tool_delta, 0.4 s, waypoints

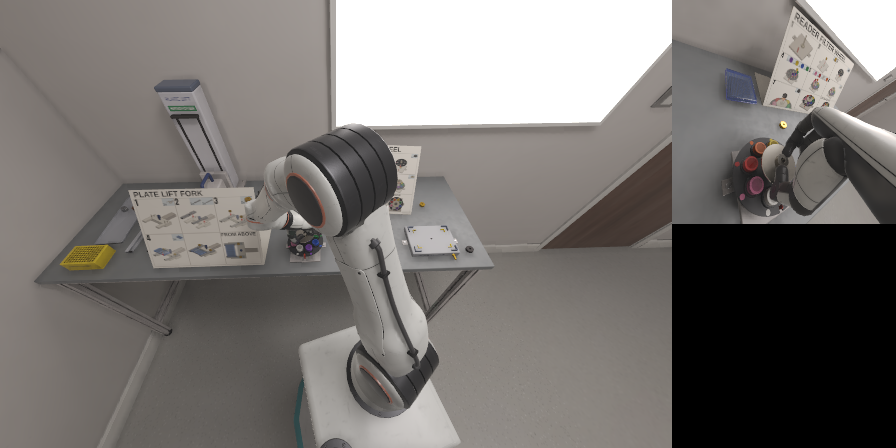R -116 694 538, 3 100 3, 67 -4 74, 7, tips 24 45 154, 25 84 156, 9 64 89, -14 60 80, -31 60 73. Base. Camera 766, 0 76 65, 100 0 0

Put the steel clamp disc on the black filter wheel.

R500499509500500500493t501507497i501493497m500500500r500500500l501500500 B500500500
